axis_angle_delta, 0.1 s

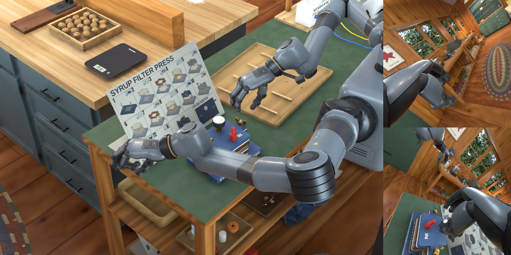R 438 74 245, 19 20 -96, 54 80 28, 40, tips 17 19 124, 26 75 125, 6 75 125, -13 40 67. L 544 506 270, 39 24 -89, -77 -45 -46, 40, tips 17 -18 124, 26 -75 125, 6 -75 124, -13 -40 66. Base. Camera -220 1238 1294, 46 -61 -65, -81 -58 -3

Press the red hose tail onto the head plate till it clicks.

right position: -1.2 -0.9 1.0; rotation: 0.59 -0.81 0.00 4.1; gripper: 4.0; thumb: 0.0 0.0 0.0; index: 0.0 0.0 0.0; middle: 0.0 0.0 0.0; ring: 0.0 0.0 -0.1
left position: 0.0 0.0 -0.1; rotation: 0.10 0.97 0.22 0.1; thumb: -0.1 0.0 0.0; index: 0.0 0.0 0.0; middle: 0.0 0.0 0.0; ring: 0.0 0.0 0.0
base: 0.0 0.0 0.0
